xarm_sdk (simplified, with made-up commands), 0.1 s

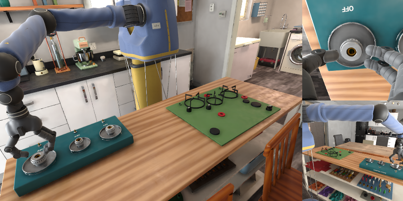R 587 -981 109, 0 -3 -100, 18 98 -3, 50, tips 0 -38 161, 15 34 163, -15 35 163. Base. Camera 1282 -838 584, -76 46 -47, 55 83 -7
arm.set_servo_cartesian([587.3, -981.4, 108.9, -178.3, 0.3, 169.7])
arm.set_gripper_position(281)
arm.move_thumb(0.0, -38.2, 161.3)
arm.move_index(15.2, 34.3, 162.9)
arm.move_middle(-15.2, 35.0, 163.3)
base.move(0.0, 0.0, 0.0)

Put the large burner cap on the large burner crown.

arm.set_servo_cartesian([594.1, -951.3, 130.6, -179.0, -0.3, 169.7])
arm.set_gripper_position(348)
arm.move_thumb(0.0, -43.7, 171.0)
arm.move_index(15.2, 42.3, 171.9)
arm.move_middle(-15.2, 43.0, 172.3)
